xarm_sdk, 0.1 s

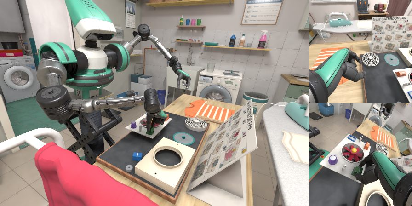R 507 -80 114, -21 1 -98, 0 100 1, 11, tips 15 28 124, 15 63 125, 6 45 62, -10 43 56, -22 42 51. L 517 317 215, 10 -57 -81, -98 -18 0, 18, tips 15 -24 125, 15 -70 126, 7 -43 74, -10 -40 66, -21 -39 60. Base. Camera 813 -636 498, -43 82 -38, 87 48 5
right.set_servo_cartesian([507.1, -79.8, 114.2, 179.4, -12.0, -179.7])
right.set_gripper_position(97)
right.move_thumb(15.3, 28.2, 123.8)
right.move_index(15.2, 62.8, 125.5)
right.move_middle(6.2, 45.4, 62.4)
right.move_ring(-9.8, 42.5, 55.8)
right.move_little(-22.0, 41.9, 50.6)
left.set_servo_cartesian([516.6, 316.9, 215.3, 179.9, -35.4, -79.5])
left.set_gripper_position(158)
left.move_thumb(15.0, -23.8, 124.7)
left.move_index(15.4, -70.0, 125.7)
left.move_middle(6.7, -43.3, 74.3)
left.move_ring(-9.8, -39.9, 65.9)
left.move_little(-21.2, -38.8, 59.8)
base.move(0.0, 0.0, 0.0)

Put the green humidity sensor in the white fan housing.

right.set_servo_cartesian([506.4, -79.8, 107.8, 179.4, -11.9, -179.7])
right.set_gripper_position(0)
right.move_thumb(16.9, 42.2, 119.8)
right.move_index(17.4, 48.4, 121.1)
right.move_middle(6.2, 45.4, 62.3)
right.move_ring(-9.9, 42.7, 55.7)
right.move_little(-21.6, 42.0, 50.5)
left.set_servo_cartesian([516.5, 316.7, 215.5, 179.9, -35.4, -79.5])
left.set_gripper_position(156)
left.move_thumb(15.6, -23.6, 124.7)
left.move_index(15.4, -70.1, 125.7)
left.move_middle(6.7, -43.3, 74.4)
left.move_ring(-9.8, -40.4, 65.4)
left.move_little(-20.9, -38.7, 59.8)
